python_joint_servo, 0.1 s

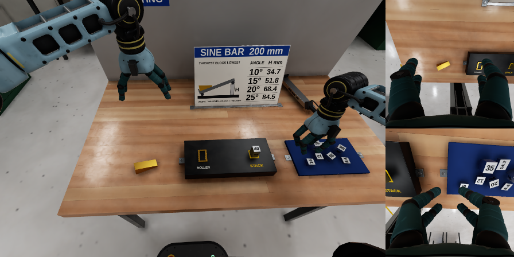R joints 65 74 -76 96 -94 92 -71, 415 -407 1005, -20 -1 -98, 6 -100 0, 31, tips 18 -23 131, 19 23 131, -19 23 131, -19 -23 131. L joints 98 28 -88 80 -84 97 -38, 533 116 1163, 0 0 -100, 0 -100 0, 112, tips 19 66 131, 19 -66 131, -19 -66 131, -19 66 131. Torso joints 824. Base. Camera 129 -5 1515, 60 -3 -80, -5 -100 0
right.servo_j([1.141, 1.284, -1.328, 1.677, -1.645, 1.598, -1.242])
right.gripper.move(0.031)
right.move_thumb(0.018, -0.023, 0.131)
right.move_index(0.019, 0.023, 0.131)
right.move_middle(-0.019, 0.023, 0.131)
right.move_ring(-0.019, -0.023, 0.131)
left.servo_j([1.703, 0.485, -1.532, 1.392, -1.474, 1.689, -0.655])
left.gripper.move(0.112)
left.move_thumb(0.019, 0.066, 0.131)
left.move_index(0.019, -0.066, 0.131)
left.move_middle(-0.019, -0.066, 0.131)
left.move_ring(-0.019, 0.066, 0.131)
torso.move(0.824)
base.move(0.000, 0.000, 0.000)

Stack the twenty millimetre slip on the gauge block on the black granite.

right.servo_j([1.118, 1.299, -1.312, 1.550, -1.568, 1.598, -1.051])
right.move_index(0.019, 0.024, 0.131)
right.move_middle(-0.019, 0.022, 0.131)
right.move_ring(-0.019, -0.024, 0.131)
